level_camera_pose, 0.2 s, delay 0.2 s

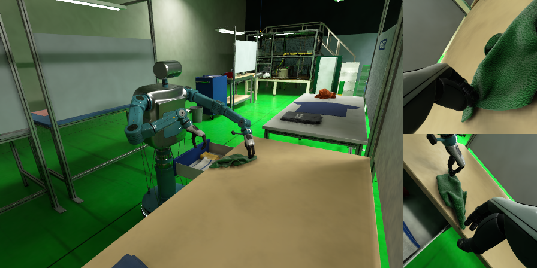R -30 517 1209, 0 100 0, 92 0 -39, 30, tips 15 24 124, 21 69 125, 4 69 125. L 295 615 1258, 12 99 -12, -12 13 98, 0, tips 14 -47 122, 22 -47 125, 4 -42 123. Base. Camera 1435, -1 34 94, 100 3 0
R493629552500600500592500461030t500500500i500500500m500500500 L574654564512599488488513598000t500500500i500500500m500500500 B500500500

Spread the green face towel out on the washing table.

Rm500501500 L573650565512599488487513598000t506471483i496523486m501508495
